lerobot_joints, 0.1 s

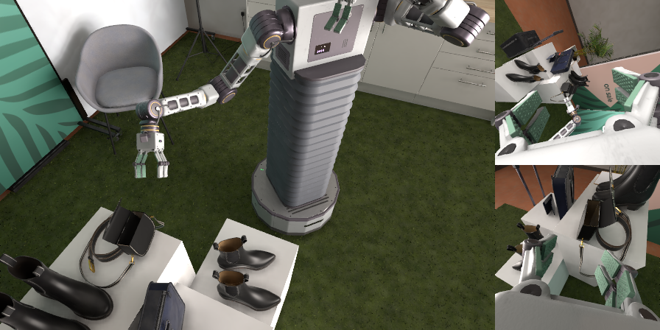R joints -23 22 72 103 -120 72 -19, 285 -810 152, 72 -27 -64, -51 -83 -22, 78. L joints 97 9 -52 125 -118 84 147, 329 -192 623, 51 -75 -41, 23 -35 91, 112. Torso joints 509. Camera 1056 -718 1021, -60 22 -77, 36 93 -2
{"right_j1.pos": -22.5, "right_j2.pos": 22.0, "right_j3.pos": 72.0, "right_j4.pos": 103.0, "right_j5.pos": -120.0, "right_j6.pos": 72.0, "right_j7.pos": -19.2, "right_grip.pos": 70, "left_j1.pos": 96.9, "left_j2.pos": 9.3, "left_j3.pos": -51.9, "left_j4.pos": 124.6, "left_j5.pos": -118.4, "left_j6.pos": 84.0, "left_j7.pos": 146.8, "left_grip.pos": 100, "t1.pos": 509.1}

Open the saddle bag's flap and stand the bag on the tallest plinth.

{"done": true}
